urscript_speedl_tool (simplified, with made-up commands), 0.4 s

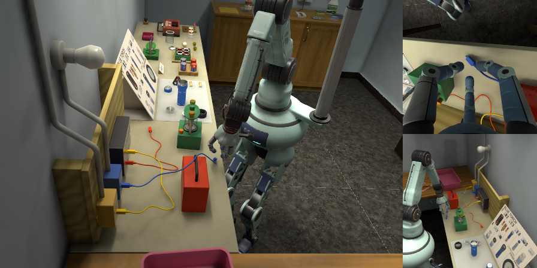R 154 802 1005, -10 95 29, -46 21 -86, 26, tips 0 -21 146, 18 11 147, -19 10 147. Base. Camera 874, 6 59 81, 100 -10 0

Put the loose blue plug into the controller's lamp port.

speedl(in_tool([-0.005, 0.002, 0.068, -0.05, 0.02, -0.04]), a=5)
rq_move(208)
set_thumb([0.000, 0.000, 0.000])
set_index([0.000, 0.000, 0.000])
set_middle([0.000, 0.000, 0.000])
set_base([0.000, 0.000, 0.000])
